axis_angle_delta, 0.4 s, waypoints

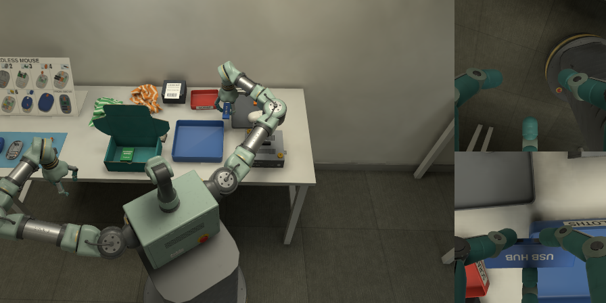R 458 -502 130, 0 0 -100, -39 92 0, 36, tips 0 -24 145, 19 8 145, -29 16 146. L 428 290 173, 0 0 -100, 25 -97 0, 64, tips 0 40 147, 35 -20 146, -35 -20 146. Base. Camera -576 140 1413, 51 -31 -80, -53 -85 -1

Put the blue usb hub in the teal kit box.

right position: -1.3 14.3 -0.1; rotation: 0.08 0.04 -1.00 3.1; gripper: 2.1; thumb: 0.0 0.5 -0.2; index: -1.0 0.1 -0.3; middle: 1.4 -0.8 -0.5
left position: 0.0 0.0 0.0; gripper: 6.5; thumb: 0.0 -0.1 0.0; index: 0.0 0.0 0.0; middle: 0.0 0.0 0.0
